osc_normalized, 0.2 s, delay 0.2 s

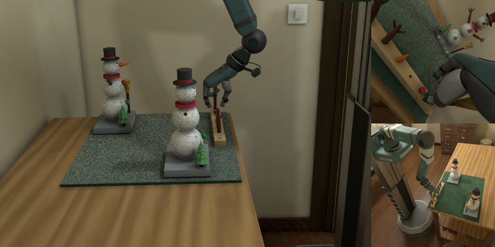R 397 -77 64, 2 -26 -97, 99 10 0, 16, tips 15 25 125, 15 68 126, 6 44 74. Base. Camera 467 1360 517, 2 -94 -34, -100 -1 -3

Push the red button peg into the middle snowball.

[0.000, -0.001, -0.009, 0.000, 0.000, 0.000, 0.68, 0.000, 0.000, 0.000, 0.000, 0.000, 0.000, 0.000, 0.000, 0.000, 0.000, 0.000, 0.000]
